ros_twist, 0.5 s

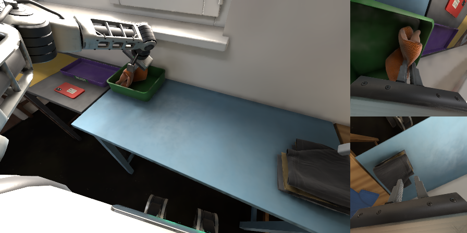R 299 -302 983, 19 9 -98, 34 93 15, 30. L 622 348 888, 33 56 -76, 12 77 62, 9. Base. Head 14 52. Camera 113 19 1232, 60 15 -78, 25 -97 0

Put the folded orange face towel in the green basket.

right_twist: {linear: {x: 0.000, y: 0.000, z: 0.000}, angular: {x: 0.00, y: 0.00, z: 0.00}}
right_gripper: {position: 0.030}
left_twist: {linear: {x: -0.007, y: -0.053, z: -0.049}, angular: {x: -0.15, y: 0.05, z: 0.02}}
left_gripper: {position: 0.004}
cmd_vel: {linear: {x: 0.000, y: 0.000}, angular: {z: 0.000}}
head: {pan: 0.00, tilt: 0.00}
